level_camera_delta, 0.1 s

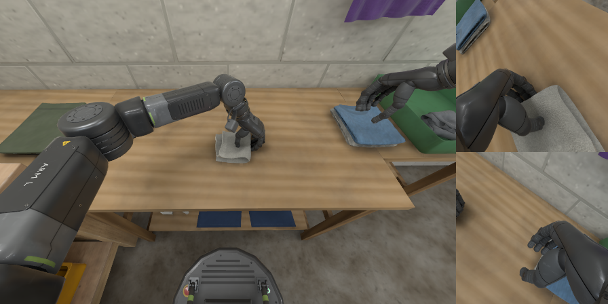R 385 309 358, -24 96 -14, -20 9 98, 40, tips 15 19 124, 21 74 125, 4 75 125, -13 75 122, -28 77 109. L 65 471 368, -19 98 0, -98 -19 5, 38, tips 15 -18 124, 21 -70 126, 4 -71 125, -13 -70 122, -28 -71 109. Base. Head 0 46. Camera 1271, 0 81 59, 100 0 0

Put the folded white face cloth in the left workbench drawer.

R500500500500500500501t500500500i500500500m500500500r500500500l500501500 L497501500500500501491t500496500i500506500m500505500r500506500l500505500 B500500500 E499500
